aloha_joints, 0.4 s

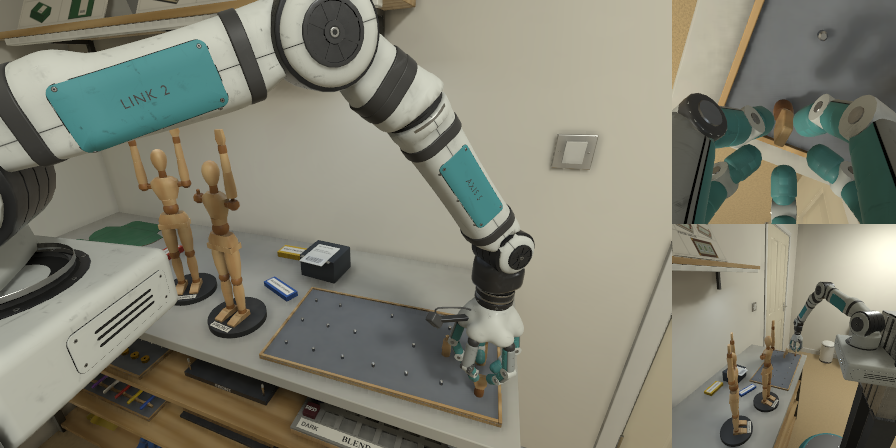R joints 56 66 76 0 38 -21, 403 -514 77, 0 0 -100, 82 -58 0, 32, tips 0 -24 147, 23 -8 146, 14 19 146, -14 19 147, -22 -7 146. Torso joints 872. Camera -141 -408 600, 88 26 -41, 26 -96 -4
[0.985, 1.154, 1.329, 0.004, 0.657, -0.375, 0.20, 0.000, -0.024, 0.147, 0.023, -0.008, 0.146, 0.014, 0.019, 0.146, -0.014, 0.019, 0.147, -0.022, -0.007, 0.146, 0.872]

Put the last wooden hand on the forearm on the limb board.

[0.984, 1.196, 1.297, 0.004, 0.650, -0.248, 0.20, 0.000, -0.024, 0.147, 0.023, -0.008, 0.146, 0.014, 0.019, 0.146, -0.014, 0.019, 0.146, -0.023, -0.007, 0.146, 0.872]
